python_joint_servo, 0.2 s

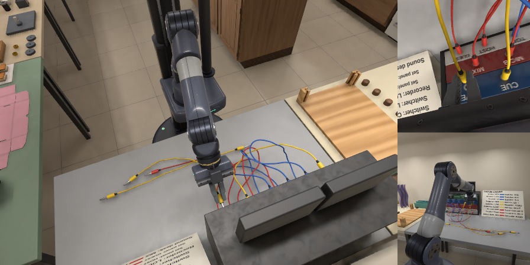R joints 11 35 71 10 40 -16, 680 -98 154, 58 -1 -82, 2 100 1, 12. Torso joints 387. Base. Camera 927 -212 886, -56 16 -82, 36 93 -6
arm.servo_j([0.195, 0.613, 1.235, 0.168, 0.692, -0.271])
arm.gripper.move(0.012)
torso.move(0.387)
base.move(0.000, 0.000, 0.000)

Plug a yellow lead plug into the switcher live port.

arm.servo_j([0.198, 0.636, 1.197, 0.167, 0.706, -0.274])
arm.gripper.move(0.000)
